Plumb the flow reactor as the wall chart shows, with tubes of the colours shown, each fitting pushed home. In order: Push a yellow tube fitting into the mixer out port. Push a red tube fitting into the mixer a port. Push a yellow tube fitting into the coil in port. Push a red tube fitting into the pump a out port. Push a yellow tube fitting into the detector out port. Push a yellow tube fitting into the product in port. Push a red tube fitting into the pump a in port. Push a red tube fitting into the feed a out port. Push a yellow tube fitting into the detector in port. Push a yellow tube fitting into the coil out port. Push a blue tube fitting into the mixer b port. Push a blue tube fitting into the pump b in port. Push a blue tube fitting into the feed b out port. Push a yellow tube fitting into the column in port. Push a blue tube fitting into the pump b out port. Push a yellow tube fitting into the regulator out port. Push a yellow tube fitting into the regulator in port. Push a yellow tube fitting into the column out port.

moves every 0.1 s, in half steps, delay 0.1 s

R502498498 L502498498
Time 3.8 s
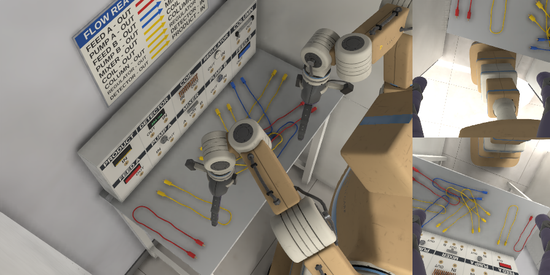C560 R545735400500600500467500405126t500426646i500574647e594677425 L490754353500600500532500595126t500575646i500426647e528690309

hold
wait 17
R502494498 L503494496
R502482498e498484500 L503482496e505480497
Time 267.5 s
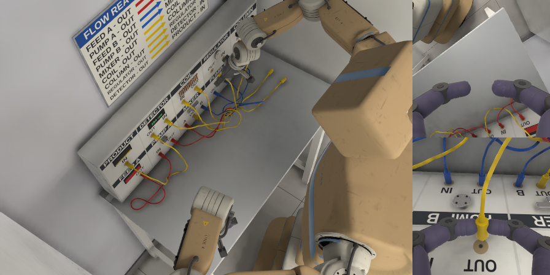C560 R487809488464589527439500421006t500489628i500512629e559722485 L481792341495599513406500467022t500520630i500481631e474707282

hold
hold
hold
hold
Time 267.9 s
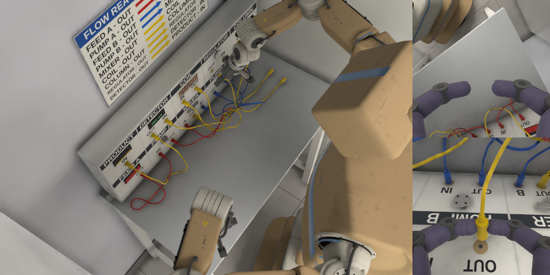C560 R487809488464589528439500421006t500489628i500512629e559721485 L481792341495599513406500467022t500520630i500481631e474707282

R493496505495504493500
R486494509491508486500
R484494511490508488500
R488494508t500516490i500471476
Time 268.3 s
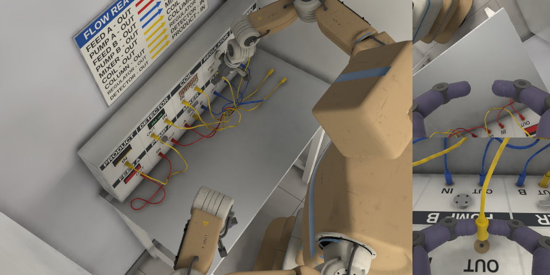C560 R485809489470592525436500423006t500489628i500512629e555721483 L481792341495599513406500467022t500520630i500481631e474707282

R495496503
hold
hold
hold
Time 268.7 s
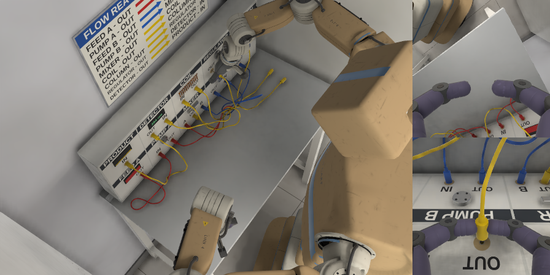C560 R484809490471593524436500424006t500489628i500512629e553721481 L481792341495599513406500467022t500520630i500481631e474707282

hold
hold
R498496502498500498500
R495496505497502495500
R490496508
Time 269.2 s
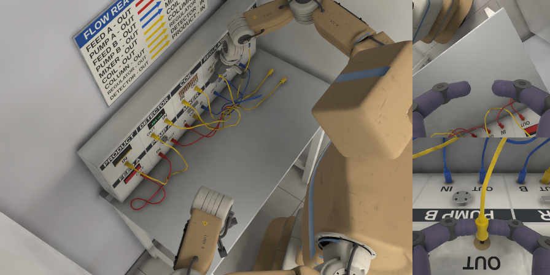C560 R483809491473593523435500424006t500489628i500512629e552721481 L481792341495599513406500467022t500520630i500481631e474707282

R489496506
R493496505
hold
hold
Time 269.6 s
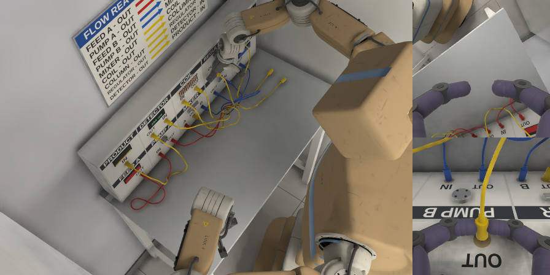C560 R482809492474594523435500424006t500489628i500512629e550721479 L481792340495599513406500467022t500520630i500481631e474707282

R495494503
R495492503
R493490505
R493492507
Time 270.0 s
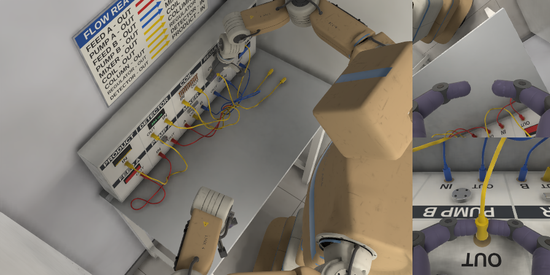C560 R482808492474594523435500424006t500489628i500512629e550721479 L481792340495599513406500467022t500520630i500481631e474707282

R490492508t500515491i500472475
R488492510
R486492511
R486492511t500517488i500472478
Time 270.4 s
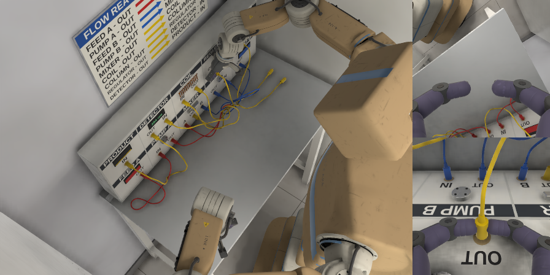C560 R481808492474594523435500424006t500489628i500512629e549721478 L481792340495599513406500467022t500520630i500481631e474707282

R486494511
R486492511
hold
hold
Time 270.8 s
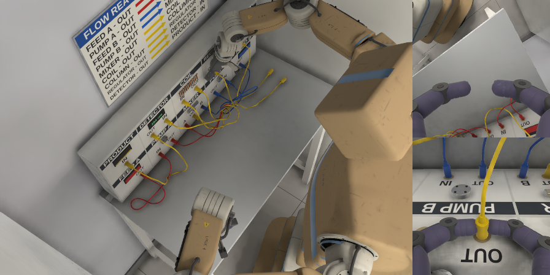C560 R481808493474594523435500424006t500489627i500512629e548721478 L481792340495599513406500467022t500520630i500481631e474707282

R488494508
R493494507
R493494505
hold
